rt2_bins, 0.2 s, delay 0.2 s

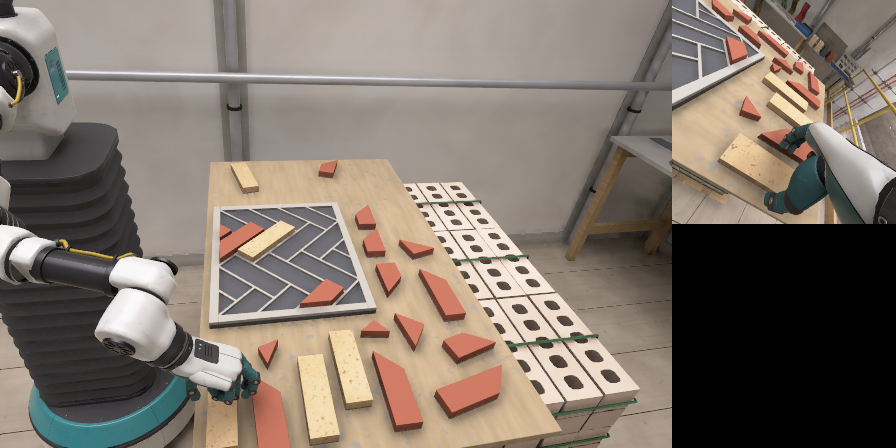R 424 -660 950, 0 0 -100, 100 1 0, 66, tips 15 7 124, 24 87 125, 6 87 125, -10 41 66, -22 39 59. Base. Camera 475 -1129 1616, 20 80 -57, 98 -19 8

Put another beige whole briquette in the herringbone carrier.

0 128 128 121 128 128 128 114 128 130 128 128 126 128 128 126 128 128 128 128 128 128 128 128 128 128
